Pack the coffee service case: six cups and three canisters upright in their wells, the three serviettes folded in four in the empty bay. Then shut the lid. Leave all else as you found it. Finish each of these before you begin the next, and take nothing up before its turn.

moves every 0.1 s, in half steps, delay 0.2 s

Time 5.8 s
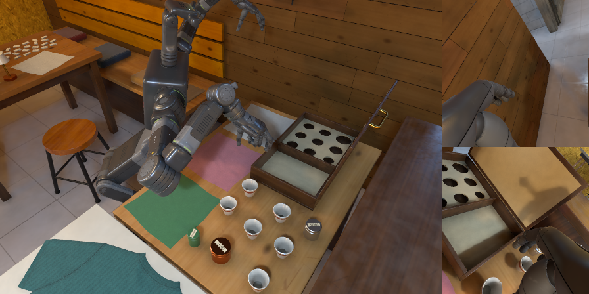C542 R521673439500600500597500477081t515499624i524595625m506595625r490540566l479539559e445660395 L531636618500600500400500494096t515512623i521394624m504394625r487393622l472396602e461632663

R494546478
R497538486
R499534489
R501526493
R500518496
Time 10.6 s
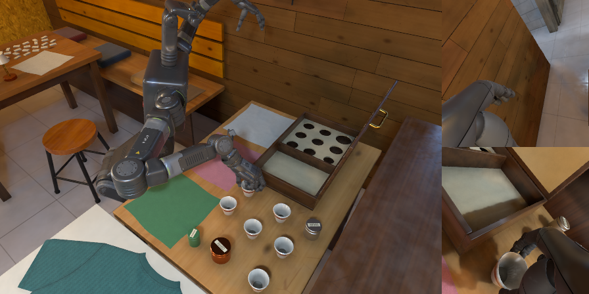C542 R521712432500600499597500476050t515511624i524578626m506576626r490540566l479539559e429662397 L531636618500600500400500494096t515512623i521394624m504394625r487393622l472396602e461632663

Rt500510499i500496499m500499499r500500497l500500498
hold
Rt500509499i499495499m500496498r500500497l501500497
Rm500495499r500500497
Rt501507500r500500497l501500498
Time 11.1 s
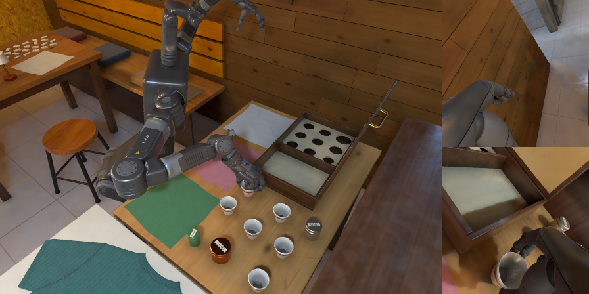C542 R521712432500600499597500476048t515513624i524578625m506576625r490540564l479539558e429662397 L531636618500600500400500494096t515512623i521394624m504394625r487393622l472396602e461632663

Rr500500497l500500498
R500496500
R500486500t500508499i500496500r500501498l500501498
R500474500
R501460502
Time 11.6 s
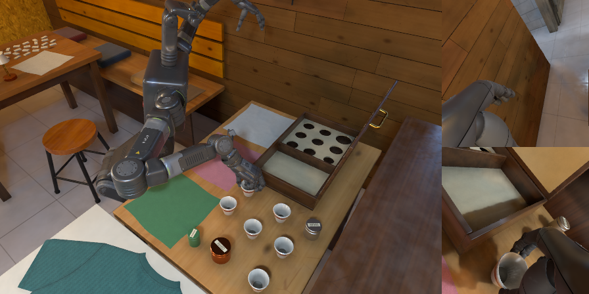C542 R521712432500600499597500476048t515513625i524577625m506574625r491540560l479539554e428662397 L531636618500600500400500494096t515512623i521394624m504394625r487393622l472396602e461632663

R501446502t500508500i499496500m500495499r499501499l500501499
R504430503500498500500e512508497
R508418507e528510493
R524416522t500508499i500497500m500494499r500501499
R543422537502498499500
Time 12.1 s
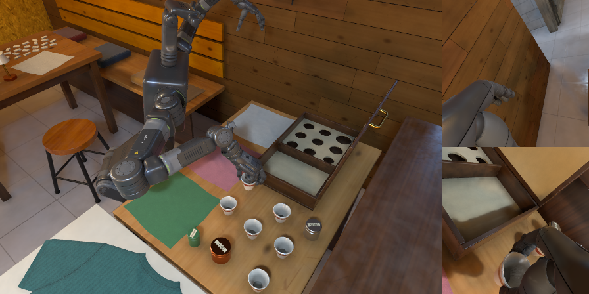C542 R521699432500600500597500477043t515516625i523573625m506574625r490541558l479541552e431663397 L531636618500600500400500494096t515512623i521394624m504394625r487393622l472396602e461632663

R562448554500496500500
R576470565500494500500
R581488572500494500500
R581494572500494500500
R579496571500496500500
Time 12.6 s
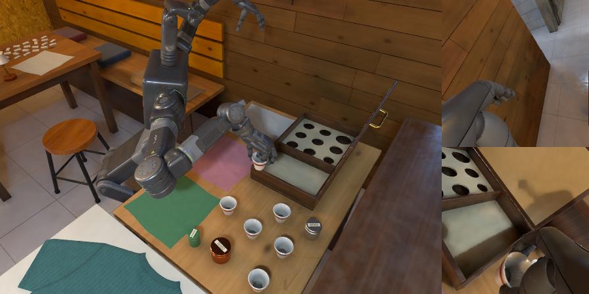C542 R532686442500600500598500479042t516516624i524572626m506574626r490542558l479541552e452658395 L531636618500600500400500494096t515512623i521394624m504394625r487393622l472396602e460632663

R579496571500496500500
R580496572501494497500
R579496571
R578496569499496498500
R579496571500494500500e589482559
